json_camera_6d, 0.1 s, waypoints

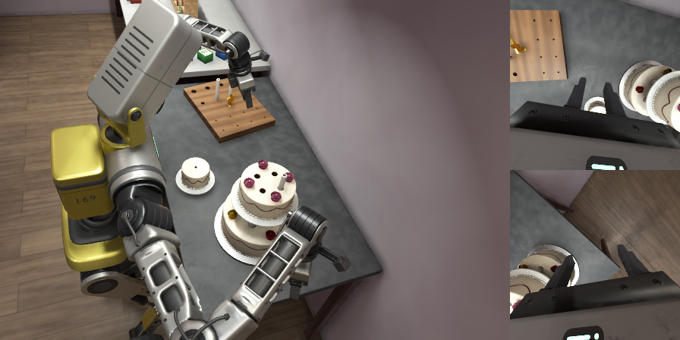R 100 248 866, 0 68 73, -25 71 -66, 80. L -25 -230 1231, 14 61 78, 29 73 -62, 33. Base. Camera 1062, 14 -65 -74
{"right": {"position": [0.100, 0.248, 0.866], "rotation": [0.967, 0.187, -0.171, -0.253, 0.707, -0.660], "gripper": 0.080}, "left": {"position": [-0.025, -0.230, 1.231], "rotation": [0.946, -0.315, 0.078, 0.294, 0.730, -0.617], "gripper": 0.033}, "base": [0.000, 0.000, 0.000]}

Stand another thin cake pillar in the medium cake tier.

{"right": {"position": [0.100, 0.248, 0.866], "rotation": [0.967, 0.187, -0.171, -0.253, 0.707, -0.661], "gripper": 0.080}, "left": {"position": [-0.036, -0.248, 1.255], "rotation": [0.925, -0.359, 0.126, 0.360, 0.719, -0.594], "gripper": 0.033}, "base": [0.000, 0.000, 0.000]}
